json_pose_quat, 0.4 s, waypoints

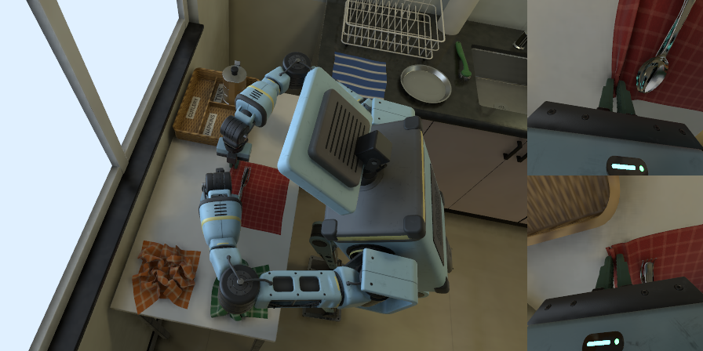R 522 -142 13, 1 0 -100, -100 1 -1, 8. L 522 55 13, 0 -1 -100, -100 1 0, 8. Base. Camera 369 554 1183, 3 -50 -87, -98 -19 7
{"right": {"position": [0.522, -0.142, 0.013], "rotation": [0.003, -0.705, 0.709, -0.004], "gripper": 0.008}, "left": {"position": [0.522, 0.055, 0.013], "rotation": [0.002, 0.703, -0.711, 0.003], "gripper": 0.008}, "base": [0.000, 0.000, 0.000]}

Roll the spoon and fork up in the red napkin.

{"right": {"position": [0.520, -0.142, 0.019], "rotation": [0.025, -0.705, 0.708, -0.028]}, "left": {"position": [0.518, 0.055, 0.018], "rotation": [-0.025, 0.702, -0.711, 0.028]}}
